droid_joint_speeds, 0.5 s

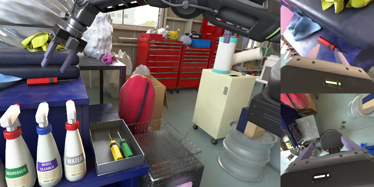R joints -42 19 2 98 -15 77 49, 390 37 1113, 0 0 -100, 0 -100 0, 110. L joints 54 50 26 39 -56 57 -9, 520 795 976, 16 49 -86, 39 -83 -40, 60. Torso joints 576. Camera -183 746 1120, 86 -38 -34, -38 -92 7

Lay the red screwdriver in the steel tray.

[0.00, 0.00, 0.00, 0.00, 0.00, 0.00, 0.00, 0.00, -0.04, 0.00, -0.11, -0.01, 0.04, -0.09, 0.72, 0.46, 0.000]
